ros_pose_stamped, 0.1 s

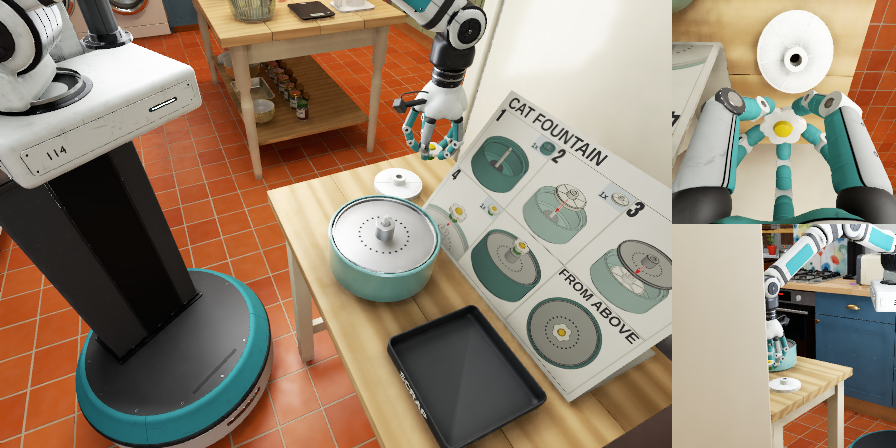R 527 506 104, 0 0 -100, -11 99 0, 42, tips 0 -29 146, 26 -8 146, 17 23 146, -18 24 146, -29 -9 146. Base. Camera 761 -185 573, -40 58 -71, 81 58 2
pose: {position: {x: 0.5275, y: 0.5064, z: 0.1045}, orientation: {x: 0.053, y: -0.999, z: 0.002, w: 0.002}}
gripper: {position: 0.0422}
thumb: {thumb_x: 0.0000, thumb_y: -0.0291, thumb_z: 0.1460}
index: {index_x: 0.0260, index_y: -0.0083, index_z: 0.1457}
middle: {middle_x: 0.0165, middle_y: 0.0227, middle_z: 0.1458}
ring: {ring_x: -0.0181, ring_y: 0.0241, ring_z: 0.1463}
little: {little_x: -0.0288, little_y: -0.0085, little_z: 0.1460}
base: {forward: 0.0000, left: 0.0000, turn_left: 0.000}

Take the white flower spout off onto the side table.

pose: {position: {x: 0.5207, y: 0.5511, z: 0.0749}, orientation: {x: 0.062, y: -0.998, z: 0.001, w: -0.002}}
gripper: {position: 0.0272}
thumb: {thumb_x: 0.0000, thumb_y: 0.0005, thumb_z: 0.1289}
index: {index_x: -0.0101, index_y: 0.0027, index_z: 0.1207}
middle: {middle_x: -0.0070, middle_y: -0.0066, middle_z: 0.1208}
ring: {ring_x: 0.0068, ring_y: -0.0079, ring_z: 0.1193}
little: {little_x: 0.0111, little_y: -0.0003, little_z: 0.1200}
base: {forward: 0.0001, left: 0.0000, turn_left: 0.001}
